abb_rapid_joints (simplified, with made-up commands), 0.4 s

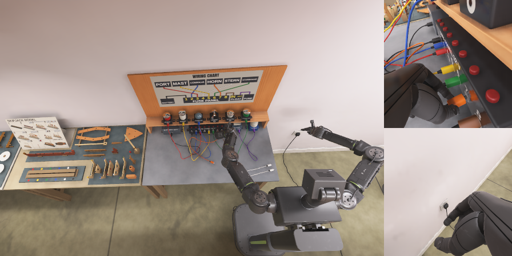R joints 105 52 -122 100 59 -55 148, 612 -271 182, 43 47 -77, 34 -88 -34, 12, tips 12 22 105, 13 57 105, 6 37 62, -8 33 55, -18 33 50. L joints 74 26 -107 45 49 -63 147, 689 352 36, 48 -3 -88, 7 -99 8, 2, tips 12 -29 105, 13 -49 106, 5 -38 53, -9 -36 47, -19 -35 43. Torso joints 753. Base. Camera -113 492 1538, 50 5 -87, -2 -100 -6
T_ROB_R: MoveAbsJ [104.5,52.3,-122.1,99.8,58.9,-55.0,148.0], v10, fine, tool0;
T_ROB_R: g_MoveTo 12.0;
T_ROB_R: Set_thumb [12.4,22.1,104.6];
T_ROB_R: Set_index [12.8,56.8,105.3];
T_ROB_R: Set_middle [5.6,36.5,62.1];
T_ROB_R: Set_ring [-8.0,33.5,55.2];
T_ROB_R: Set_little [-17.9,32.9,50.2];
T_ROB_L: MoveAbsJ [73.7,26.0,-106.8,44.9,49.4,-62.8,147.1], v10, fine, tool0;
T_ROB_L: g_MoveTo 2.2;
T_ROB_L: Set_thumb [11.9,-28.6,104.5];
T_ROB_L: Set_index [13.1,-48.6,106.1];
T_ROB_L: Set_middle [5.5,-38.1,52.8];
T_ROB_L: Set_ring [-8.7,-36.1,47.4];
T_ROB_L: Set_little [-18.6,-35.3,42.9];
Set_torso [752.6];
Set_base [0.0,0.0,0.0];

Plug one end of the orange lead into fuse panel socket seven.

T_ROB_R: MoveAbsJ [104.3,51.9,-122.1,99.1,59.2,-54.7,147.7], v10, fine, tool0;
T_ROB_R: g_MoveTo 11.8;
T_ROB_R: Set_thumb [12.2,22.2,104.6];
T_ROB_R: Set_index [12.7,56.3,105.3];
T_ROB_R: Set_middle [5.6,36.6,62.3];
T_ROB_R: Set_ring [-8.1,33.4,55.3];
T_ROB_R: Set_little [-17.8,33.0,50.4];
T_ROB_L: MoveAbsJ [72.8,23.2,-105.9,38.5,50.5,-60.4,143.7], v80, fine, tool0;
T_ROB_L: g_MoveTo 0.0;
T_ROB_L: Set_thumb [16.8,-58.5,89.8];
T_ROB_L: Set_index [20.0,-15.2,86.4];
T_ROB_L: Set_middle [5.5,-38.1,52.7];
T_ROB_L: Set_ring [-8.8,-36.2,47.3];
T_ROB_L: Set_little [-18.3,-35.4,42.8];
